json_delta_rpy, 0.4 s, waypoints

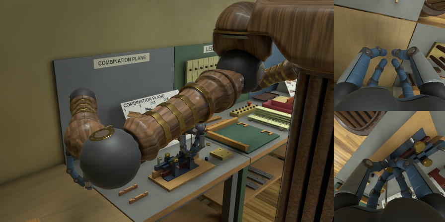R 465 75 106, -1 0 -100, 98 19 -1, 15, tips 0 -18 178, 18 -7 178, 9 16 177, -16 7 177. L 398 572 170, 0 0 -100, -47 -88 0, 25, tips 0 22 179, 23 0 179, 0 -23 179, -22 0 179. Base. Camera -450 874 728, 76 -55 -33, -58 -81 1

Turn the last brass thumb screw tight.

{"right": {"position": {"x": 1.7, "y": 0.3, "z": 1.6}, "rotation": {"roll": 0.0, "pitch": -0.4, "yaw": -0.4}, "thumb": {"thumb_x": 0.0, "thumb_y": -1.3, "thumb_z": 0.2}, "index": {"index_x": 1.0, "index_y": 0.0, "index_z": 0.0}, "middle": {"middle_x": -0.1, "middle_y": 1.1, "middle_z": 0.0}, "ring": {"ring_x": -1.1, "ring_y": 0.0, "ring_z": 0.0}}, "left": {"position": {"x": 0.2, "y": 0.3, "z": -0.4}, "thumb": {"thumb_x": 0.0, "thumb_y": 0.3, "thumb_z": 0.1}, "index": {"index_x": -0.1, "index_y": 0.0, "index_z": 0.0}, "middle": {"middle_x": 0.0, "middle_y": 0.1, "middle_z": 0.0}, "ring": {"ring_x": 0.1, "ring_y": 0.0, "ring_z": 0.0}}, "base": {"forward": 0.0, "left": 0.2, "turn_left": 0.0}}
